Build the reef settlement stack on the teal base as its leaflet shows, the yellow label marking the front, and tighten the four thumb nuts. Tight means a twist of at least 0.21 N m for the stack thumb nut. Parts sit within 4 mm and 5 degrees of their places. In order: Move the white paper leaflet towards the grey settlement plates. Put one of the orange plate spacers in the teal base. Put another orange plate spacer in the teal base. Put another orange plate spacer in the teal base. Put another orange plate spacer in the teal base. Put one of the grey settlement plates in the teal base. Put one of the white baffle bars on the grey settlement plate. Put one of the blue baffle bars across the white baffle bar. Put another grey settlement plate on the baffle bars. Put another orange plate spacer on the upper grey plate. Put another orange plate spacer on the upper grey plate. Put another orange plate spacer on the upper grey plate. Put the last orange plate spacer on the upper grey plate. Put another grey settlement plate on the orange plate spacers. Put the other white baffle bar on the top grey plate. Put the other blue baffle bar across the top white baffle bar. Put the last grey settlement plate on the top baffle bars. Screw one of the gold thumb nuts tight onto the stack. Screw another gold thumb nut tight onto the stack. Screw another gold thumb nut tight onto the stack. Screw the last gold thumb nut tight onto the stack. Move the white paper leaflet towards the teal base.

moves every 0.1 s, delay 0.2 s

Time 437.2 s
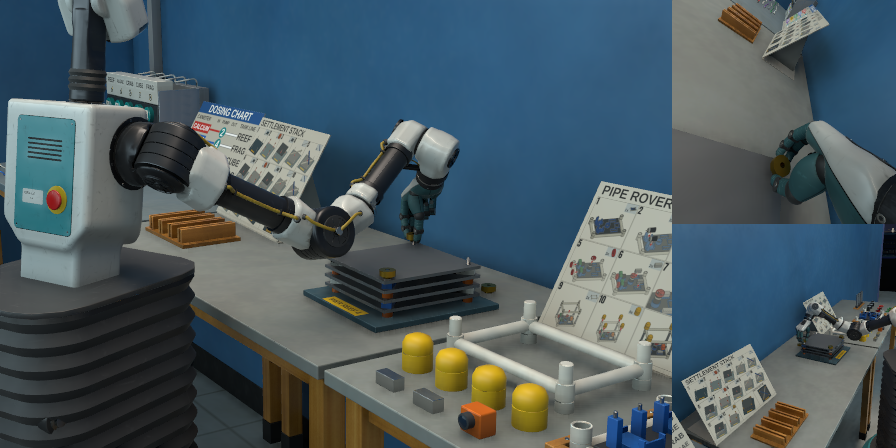C513 R537627774500600500478500598024t514526624i524565625m506565624r490543556l478542551e488610706

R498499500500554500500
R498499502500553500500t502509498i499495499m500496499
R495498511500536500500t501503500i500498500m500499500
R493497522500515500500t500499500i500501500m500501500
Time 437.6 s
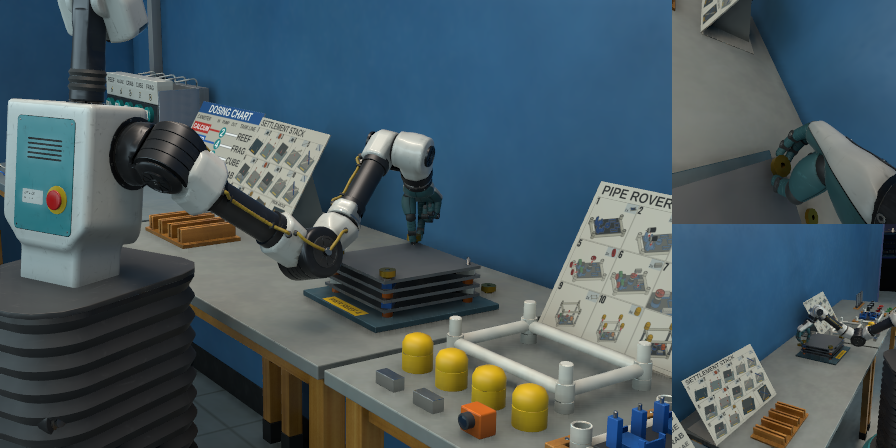C513 R537627774500600500542500591024t514526624i524565625m506565624r490543556l478542551e480621706

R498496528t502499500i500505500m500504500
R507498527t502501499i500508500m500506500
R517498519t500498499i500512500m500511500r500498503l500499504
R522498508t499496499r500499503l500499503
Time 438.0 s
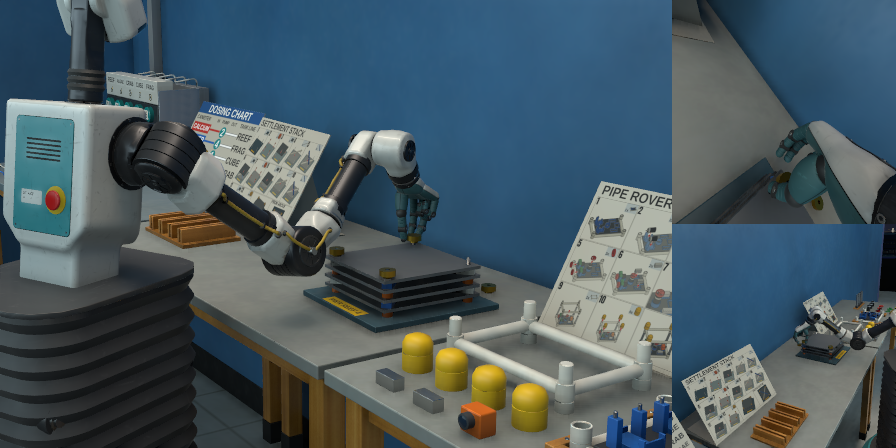C513 R537627783499600500554500584036t516518625i524568625m506568624r490543556l478542551e475618715

R522497496t498495500m500507501r500498507l501498506
R518498487t496496500r500500504l500500503
R509498480t494495500r500500504l500500503
R498499478t494492500r500500502l500500502
